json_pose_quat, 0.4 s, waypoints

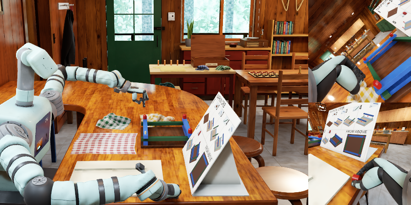R 605 -268 1013, -18 69 -70, 97 26 0, 7, tips 13 26 105, 13 55 105, 5 36 62. L 495 462 1131, 34 -5 -94, -94 -10 -33, 0, tips 18 -37 67, 15 -38 104, 6 -37 63. Base. Camera 596 -1439 1626, -3 97 -24, 100 3 0
{"right": {"position": [0.605, -0.268, 1.013], "rotation": [0.306, -0.562, -0.732, -0.234], "gripper": 0.007, "thumb": [0.013, 0.026, 0.105], "index": [0.013, 0.055, 0.105], "middle": [0.005, 0.036, 0.062]}, "left": {"position": [0.495, 0.462, 1.131], "rotation": [0.096, -0.728, 0.663, -0.145], "gripper": 0.000, "thumb": [0.018, -0.037, 0.067], "index": [0.015, -0.038, 0.104], "middle": [0.006, -0.037, 0.063]}, "base": [0.000, 0.000, 0.000]}

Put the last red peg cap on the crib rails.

{"right": {"gripper": 0.000, "thumb": [0.013, 0.034, 0.102], "index": [0.014, 0.048, 0.104], "middle": [0.005, 0.036, 0.059]}, "left": {"rotation": [0.096, -0.727, 0.664, -0.146], "index": [0.015, -0.040, 0.104], "middle": [0.006, -0.037, 0.062]}}
